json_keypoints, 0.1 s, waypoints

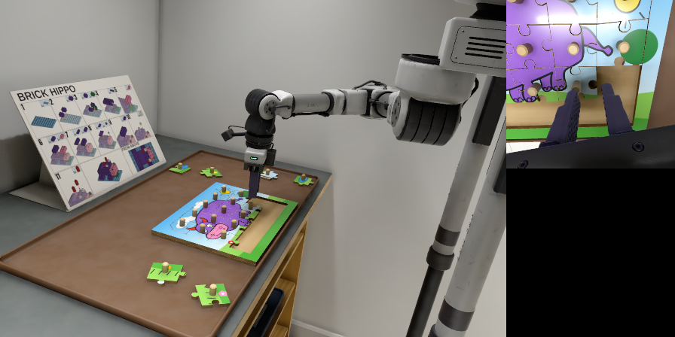R 590 -66 64, -1 -1 -100, 22 -98 1, 27. Base. Camera 273 839 482, 32 -88 -35, -92 -37 10
{"arm": {"points": [590.7, -63.9, 184.0, 584.7, -42.7, 63.8, 595.0, -88.3, 64.3]}, "base": [0.0, 0.0, 0.000]}

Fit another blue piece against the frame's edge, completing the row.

{"arm": {"points": [608.2, -157.9, 185.1, 590.0, -144.4, 65.0, 625.3, -175.0, 65.3]}, "base": [-0.6, 0.2, 0.000]}
